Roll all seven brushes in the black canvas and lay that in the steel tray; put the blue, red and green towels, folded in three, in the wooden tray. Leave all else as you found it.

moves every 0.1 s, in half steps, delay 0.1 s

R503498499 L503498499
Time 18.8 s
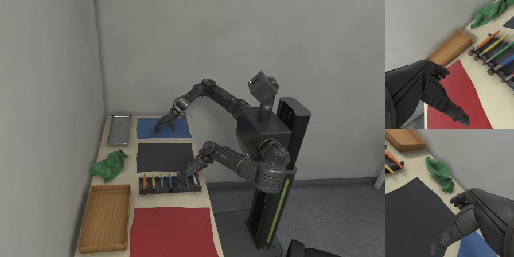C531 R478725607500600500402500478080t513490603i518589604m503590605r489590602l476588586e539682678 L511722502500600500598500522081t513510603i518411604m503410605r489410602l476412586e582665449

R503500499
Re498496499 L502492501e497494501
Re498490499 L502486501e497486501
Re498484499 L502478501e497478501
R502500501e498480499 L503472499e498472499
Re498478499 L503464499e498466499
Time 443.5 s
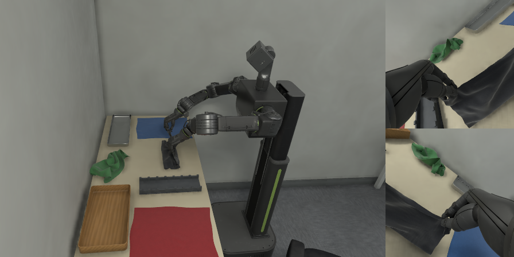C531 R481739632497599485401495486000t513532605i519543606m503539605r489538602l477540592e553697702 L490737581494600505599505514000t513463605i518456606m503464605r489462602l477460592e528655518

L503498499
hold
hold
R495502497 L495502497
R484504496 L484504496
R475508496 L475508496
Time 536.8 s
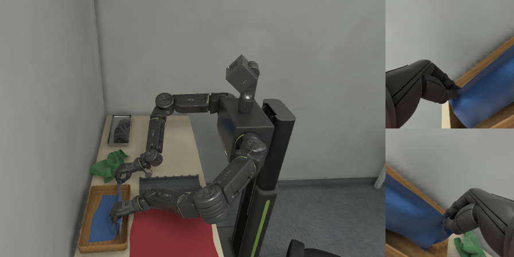C531 R432734507463593493408462488000t511532603i517542605m503541605r489539602l477540592e479666580 L439734455462593500592538513000t513468605i519459605m504459605r490462602l477460592e528665414

R468506497 L468506497
R463508497e504526497 L463508497
R462510498 L463510497
R462514498500500500500 L463514497
R465516498 L465518498
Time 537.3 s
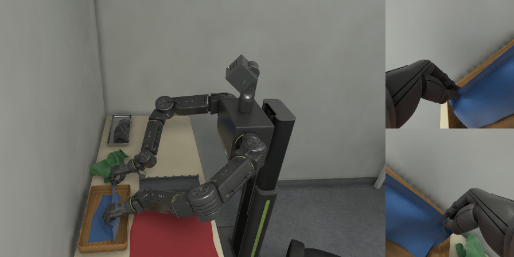C531 R425736506463593493408463488000t511532603i517542605m503541605r489539602l477540592e479670579 L432736454462593500592537513000t513468605i519459605m504459605r490462602l477460592e524666417

R468520497 L468522497498500499500
R470524498500500500500 L471524496e473512526
R469524499 L472524497
R471526499501500498500 L472524497501500498500
R473526499 L474526498
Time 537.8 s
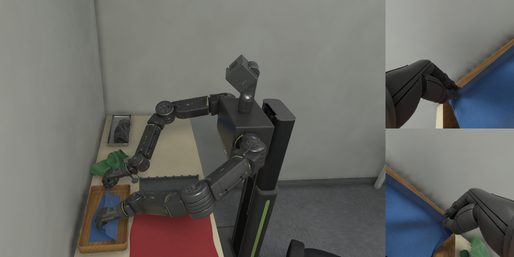C531 R417742505464593494408463487000t511532603i517542605m503541605r489539602l477540592e480675575 L425741453463593500592537513000t513468605i519459605m504459605r490462602l477460592e519669422

R476526499 L476526499
R478526500498498499500 L479526498
R479524500 L482526500498500499500
R482526500 L485526499
R484524501500500500500 L485524499
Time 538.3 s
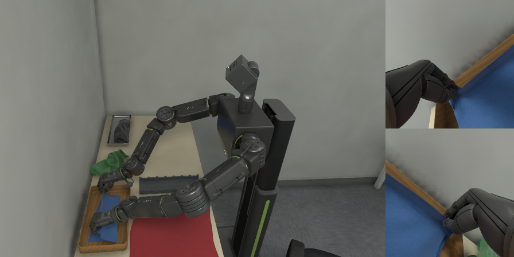C531 R412748504465593493407464487000t511532603i517542605m503541605r489539602l477540592e482680570 L419748452464593500593535513000t513468605i519459605m504459605r490462602l477460592e515674427

R487526500501500498500 L486524497
R484524501 L487524500501500498500
R486524502 L488524498
R487522500 L487522500
R488520501 L489522499
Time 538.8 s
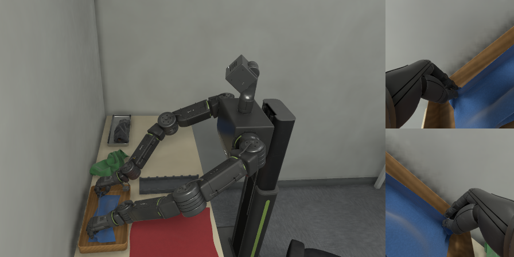C531 R408754504466594494407465487000t511532603i517542605m503541605r489539602l477540592e484685565 L415754451465594501593534513000t513468605i519459605m504459605r490462602l477460592e512679432

R493514501 L493514501
hold
hold
hold
R503494504499500497500t504524489 L504494502
R503492504t503516493i499491496m500499498r500505501l499504501 L502492501499500497500t502480491i497509496m499501498r499495501l499495501
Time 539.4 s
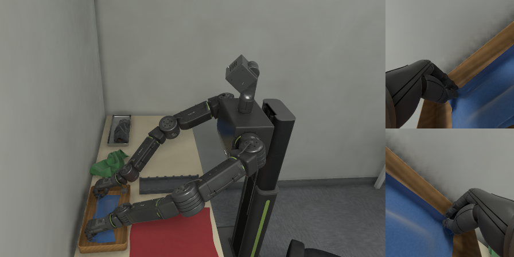C531 R407756503466594494407465487000t511532603i517542605m503541605r489539602l477540592e486688561 L414756451465594501593534513000t513468605i519459605m504459605r490462602l477460592e511682434

R503490504t502500499i500505500m500510500r499513501l498513501 L502490501t500498498i499493501m499491500r499484502l498488501
R504490505t501489501i501514500m500515501r499517501l499520500e502504505 L504490502t500510500i500485501m499487500r500483501l500479501e491484504
R504484505501500498500t501485502i501516500m501515500r500511500l500513499e500502509 L505486503499500497500t500514500i500483500m500486500r500486499l501484500
R507480504500500496500i500512499r501509499 L505478503i500488499m500489500r501493498l502492499
R507472504500500496500t500495501i500504500l501503499 L505472503500500496500t500506500i500495499m500494500r500496499l501497499
